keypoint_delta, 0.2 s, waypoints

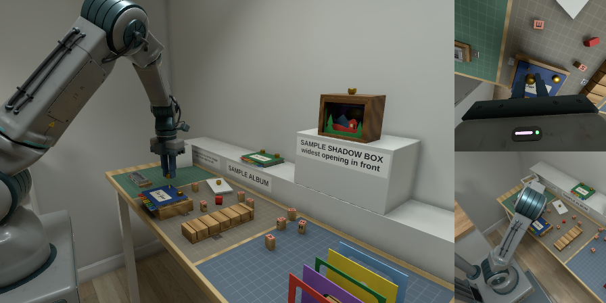R -201 309 863, -1 100 0, 86 1 -51, 20. Base. Camera 408, 0 26 96, 100 2 0

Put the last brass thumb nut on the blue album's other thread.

R498500500513501490481501511 B500500500
